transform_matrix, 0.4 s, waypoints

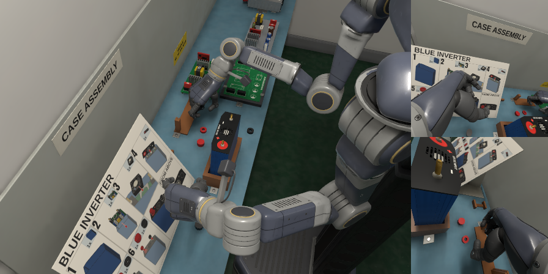R 465 -118 90, 0 1 -100, 61 79 0, 20, tips 17 22 106, 17 71 108, 6 44 74, -10 40 66, -21 39 60. L 406 234 251, 20 -74 -65, -96 -27 0, 32, tips 15 -14 124, 15 -79 126, 6 -44 74, -10 -40 66, -22 -39 60. Base. Camera 253 622 950, 16 -59 -79, -96 -29 2
right matrix: -0.794 0.608 -0.001 0.465 0.608 0.794 0.005 -0.118 0.004 0.004 -1.000 0.090; gripper: 0.020; thumb: 0.017 0.022 0.106; index: 0.017 0.071 0.108; middle: 0.006 0.044 0.074; ring: -0.010 0.040 0.066; little: -0.021 0.039 0.060
left matrix: 0.175 -0.964 0.200 0.406 -0.622 -0.265 -0.737 0.234 0.763 0.005 -0.646 0.251; gripper: 0.032; thumb: 0.015 -0.014 0.124; index: 0.015 -0.079 0.126; middle: 0.006 -0.044 0.074; ring: -0.010 -0.040 0.066; little: -0.022 -0.039 0.060
base: 0.000 0.000 0.000

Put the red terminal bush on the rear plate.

right matrix: -0.793 0.609 0.005 0.467 0.609 0.793 0.003 -0.121 -0.002 0.005 -1.000 0.040; gripper: 0.021; thumb: 0.016 0.022 0.106; ring: -0.011 0.040 0.066
left matrix: 0.175 -0.964 0.200 0.406 -0.622 -0.265 -0.737 0.234 0.764 0.005 -0.646 0.251; middle: 0.006 -0.043 0.073; little: -0.021 -0.039 0.059
